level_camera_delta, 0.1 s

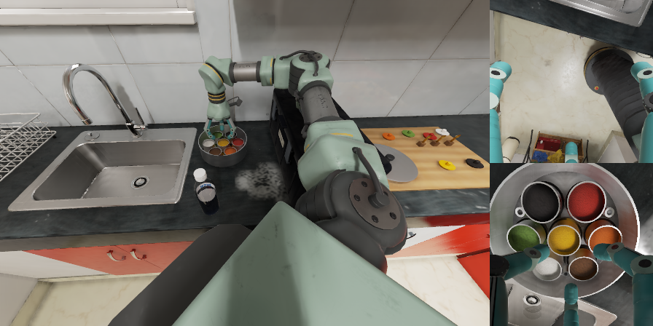R -97 431 554, 0 100 1, 5 1 -100, 59, tips 0 -37 146, 33 19 147, -33 19 147. L -497 108 110, 0 100 0, 67 0 74, 142, tips 0 82 147, 71 -41 147, -71 -41 147. Base. Head -48 48. Camera 544, 0 75 67, 100 0 0

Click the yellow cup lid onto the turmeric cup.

R503459440500500500501t500500500i500500500m500500500 L500500500 B500500500
